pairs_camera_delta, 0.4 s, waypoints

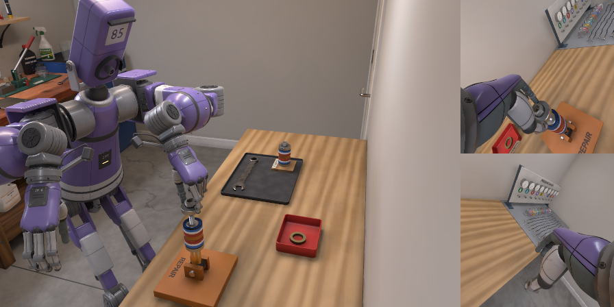R -339 193 742, 4 90 44, 11 43 -89, 64, tips 15 7 124, 21 86 125, 4 86 126, -13 87 121. L -97 125 921, 5 90 44, -66 -30 69, 27, tips 15 -17 124, 15 -74 126, 7 -44 63, -10 -43 55. Base. Camera 775, -4 -89 -45

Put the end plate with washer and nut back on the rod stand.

R: position x=+0 y=+0 z=+0 grip=-1 thumb thumb_x=+0 thumb_y=+1 thumb_z=+0 index index_x=+0 index_y=+0 index_z=+0 middle middle_x=+0 middle_y=+0 middle_z=+0 | L: position x=+1 y=+3 z=+1 rotation rx=-0.6 ry=-0.4 rz=+0.9 grip=-15 thumb thumb_x=+1 thumb_y=-15 thumb_z=-2 index index_x=+1 index_y=+14 index_z=-3 middle middle_x=+0 middle_y=+0 middle_z=+0 ring ring_x=+0 ring_y=+0 ring_z=+1 | base forward=+0 left=+0 turn_left=+0.0
